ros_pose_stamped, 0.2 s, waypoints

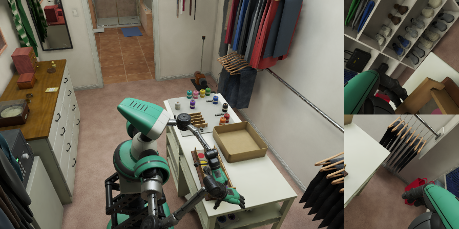R 377 -491 284, 0 0 -100, 100 0 0, 96, tips 15 -12 123, 21 106 124, 4 106 125, -13 107 122, -28 104 102. L 461 -265 67, 25 -10 -96, 10 99 -8, 12, tips 15 -32 124, 24 -60 126, 6 -59 124, -10 -43 56, -22 -42 51. Base. Camera -29 -1063 1293, 19 78 -60, 97 -24 0
right_pose: {position: {x: 0.3774, y: -0.4911, z: 0.2844}, orientation: {x: -0.707, y: -0.707, z: 0.000, w: 0.000}}
right_gripper: {position: 0.0960}
right_thumb: {thumb_x: 0.0149, thumb_y: -0.0120, thumb_z: 0.1231}
right_index: {index_x: 0.0211, index_y: 0.1057, index_z: 0.1242}
right_middle: {middle_x: 0.0039, middle_y: 0.1063, middle_z: 0.1253}
right_ring: {ring_x: -0.0126, ring_y: 0.1067, ring_z: 0.1216}
right_little: {little_x: -0.0282, little_y: 0.1044, little_z: 0.1022}
left_pose: {position: {x: 0.4612, y: -0.2654, z: 0.0666}, orientation: {x: 0.042, y: 0.990, z: -0.044, w: 0.129}}
left_gripper: {position: 0.0119}
left_thumb: {thumb_x: 0.0149, thumb_y: -0.0323, thumb_z: 0.1243}
left_index: {index_x: 0.0241, index_y: -0.0596, index_z: 0.1256}
left_middle: {middle_x: 0.0061, middle_y: -0.0588, middle_z: 0.1241}
left_ring: {ring_x: -0.0101, ring_y: -0.0428, ring_z: 0.0559}
left_little: {little_x: -0.0220, little_y: -0.0419, little_z: 0.0508}
base: {forward: 0.0000, left: 0.0000, turn_left: 0.000}

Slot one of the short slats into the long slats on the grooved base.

right_pose: {position: {x: 0.3776, y: -0.4911, z: 0.2843}, orientation: {x: -0.707, y: -0.707, z: 0.000, w: 0.000}}
left_pose: {position: {x: 0.4614, y: -0.2656, z: 0.0672}, orientation: {x: 0.043, y: 0.990, z: -0.044, w: 0.129}}
left_gripper: {position: 0.0137}
left_thumb: {thumb_x: 0.0149, thumb_y: -0.0333, thumb_z: 0.1243}
left_index: {index_x: 0.0241, index_y: -0.0599, index_z: 0.1256}
left_middle: {middle_x: 0.0063, middle_y: -0.0619, middle_z: 0.1254}
left_ring: {ring_x: -0.0102, ring_y: -0.0430, ring_z: 0.0558}
left_little: {little_x: -0.0215, little_y: -0.0419, little_z: 0.0507}
